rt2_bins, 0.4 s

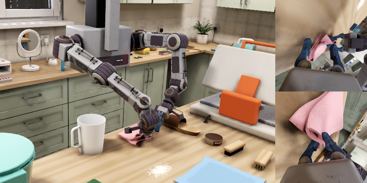R 395 -20 34, -60 37 -71, -78 -6 62, 4. L 390 66 48, 19 -71 -68, 33 -60 72, 50. Base. Camera 1371 -933 671, -71 63 -31, 65 76 6

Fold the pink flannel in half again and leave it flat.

0 128 128 128 128 128 128 253 126 130 137 126 141 133 66 128 128 128
